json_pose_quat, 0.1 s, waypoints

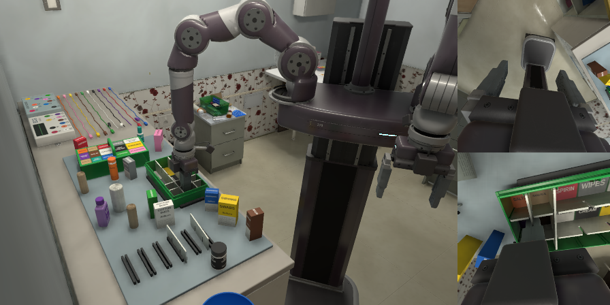R 150 -494 53, 0 -1 -100, -63 -78 0, 2. L 335 101 299, 0 0 -100, 0 -100 0, 94. Base. Camera 977 -102 718, -83 -24 -50, -29 96 2
{"right": {"position": [0.150, -0.494, 0.053], "rotation": [0.003, 0.943, -0.334, 0.003], "gripper": 0.002}, "left": {"position": [0.335, 0.101, 0.299], "rotation": [0.000, -1.000, 0.000, 0.000], "gripper": 0.094}, "base": [0.000, 0.000, 0.000]}

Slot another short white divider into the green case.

{"right": {"position": [0.150, -0.494, 0.047], "rotation": [0.000, 0.942, -0.337, 0.005]}, "left": {"position": [0.335, 0.100, 0.299]}}
